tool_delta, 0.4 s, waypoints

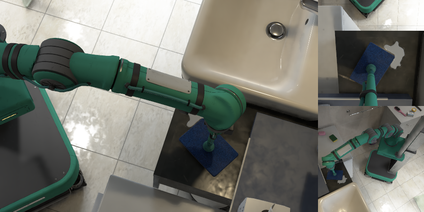R 176 1430 446, 0 100 0, 14 0 99, 40. Camera 1450, 2 93 37, 100 -2 0

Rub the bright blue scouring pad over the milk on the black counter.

R498505526500500500500
